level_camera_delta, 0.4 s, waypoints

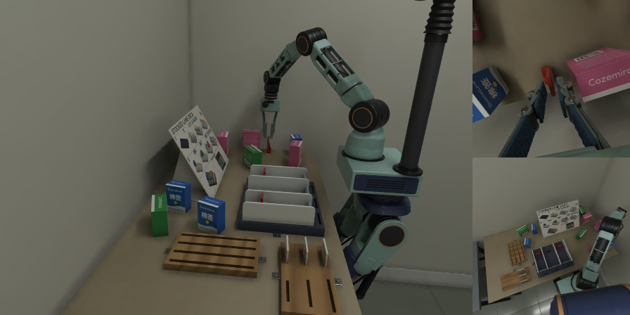R 174 488 1654, -1 100 0, -99 -1 13, 20. Base. Camera 570, 1 35 94, 100 -2 0

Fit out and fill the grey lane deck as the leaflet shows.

R500521500500500500500
